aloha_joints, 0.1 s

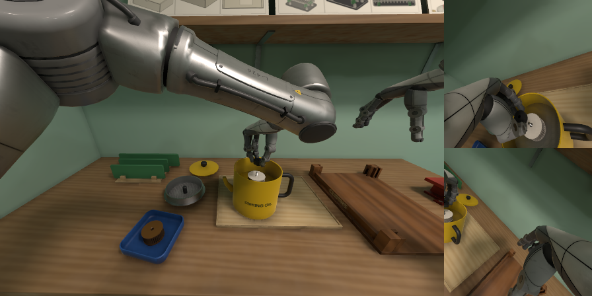R joints 0 97 54 112 102 -104 28, 409 -537 292, 0 0 -100, 100 0 0, 104, tips 9 -10 133, 25 112 135, 7 113 135, -11 113 131. L joints 137 14 -89 92 100 -85 117, 508 -232 190, 1 0 -100, -97 -26 -1, 20, tips 15 -31 134, 26 -68 135, 7 -68 136, -11 -46 61. Torso joints 557. Base. Head -14 24. Camera 143 -26 410, 89 -22 -41, -24 -97 0
[2.388, 0.243, -1.552, 1.598, 1.747, -1.485, 2.049, 0.19, 0.015, -0.031, 0.134, 0.026, -0.068, 0.135, 0.007, -0.068, 0.136, -0.011, -0.046, 0.061, 0.003, 1.684, 0.949, 1.958, 1.772, -1.814, 0.494, 1.00, 0.009, -0.010, 0.133, 0.025, 0.112, 0.135, 0.007, 0.113, 0.135, -0.011, 0.113, 0.131, 0.557, 0.000, 0.000, 0.000, -0.243, 0.419]

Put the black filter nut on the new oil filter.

[2.387, 0.240, -1.553, 1.593, 1.746, -1.484, 2.046, 0.05, 0.017, -0.045, 0.131, 0.025, -0.060, 0.133, 0.007, -0.061, 0.133, -0.011, -0.046, 0.061, 0.003, 1.685, 0.949, 1.958, 1.773, -1.814, 0.494, 1.00, 0.009, -0.010, 0.133, 0.025, 0.112, 0.135, 0.007, 0.113, 0.135, -0.011, 0.113, 0.131, 0.557, 0.000, 0.000, 0.000, -0.246, 0.421]
